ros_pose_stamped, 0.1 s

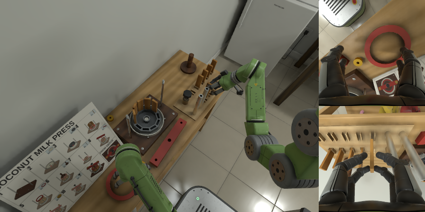R 433 -465 140, 50 0 -86, -1 100 -1, 18, tips 18 -17 147, 18 17 147, -18 10 144, -18 -10 144. L 462 113 63, 0 0 -100, 58 81 0, 126, tips 18 74 147, 18 -74 146, -18 -74 147, -18 74 146. Base. Camera 293 222 928, 30 -45 -84, -78 -62 5
right_pose: {position: {x: 0.4334, y: -0.4653, z: 0.1396}, orientation: {x: -0.004, y: 0.966, z: -0.002, w: 0.260}}
right_gripper: {position: 0.0185}
right_thumb: {thumb_x: 0.0184, thumb_y: -0.0172, thumb_z: 0.1467}
right_index: {index_x: 0.0184, index_y: 0.0172, index_z: 0.1468}
right_middle: {middle_x: -0.0184, middle_y: 0.0104, middle_z: 0.1439}
right_ring: {ring_x: -0.0184, ring_y: -0.0104, ring_z: 0.1438}
left_pose: {position: {x: 0.4617, y: 0.1131, z: 0.0632}, orientation: {x: -0.307, y: -0.952, z: 0.001, w: 0.000}}
left_gripper: {position: 0.1261}
left_thumb: {thumb_x: 0.0183, thumb_y: 0.0738, thumb_z: 0.1466}
left_index: {index_x: 0.0184, index_y: -0.0743, index_z: 0.1463}
left_middle: {middle_x: -0.0184, middle_y: -0.0743, middle_z: 0.1467}
left_ring: {ring_x: -0.0184, ring_y: 0.0741, ring_z: 0.1463}
base: {forward: 0.0000, left: 0.0000, turn_left: 0.000}

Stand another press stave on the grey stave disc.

right_pose: {position: {x: 0.4589, y: -0.4793, z: 0.1868}, orientation: {x: -0.005, y: 0.966, z: -0.001, w: 0.259}}
right_thumb: {thumb_x: 0.0184, thumb_y: -0.0173, thumb_z: 0.1467}
right_index: {index_x: 0.0184, index_y: 0.0169, index_z: 0.1473}
right_middle: {middle_x: -0.0184, middle_y: -0.0052, middle_z: 0.1363}
right_ring: {ring_x: -0.0184, ring_y: 0.0052, ring_z: 0.1362}
left_pose: {position: {x: 0.4621, y: 0.1129, z: 0.0631}, orientation: {x: -0.307, y: -0.952, z: 0.001, w: 0.000}}
left_thumb: {thumb_x: 0.0183, thumb_y: 0.0741, thumb_z: 0.1467}
left_index: {index_x: 0.0184, index_y: -0.0743, index_z: 0.1462}
left_middle: {middle_x: -0.0184, middle_y: -0.0741, middle_z: 0.1461}
left_ring: {ring_x: -0.0184, ring_y: 0.0742, ring_z: 0.1462}
base: {forward: -0.0001, left: 0.0000, turn_left: 0.000}
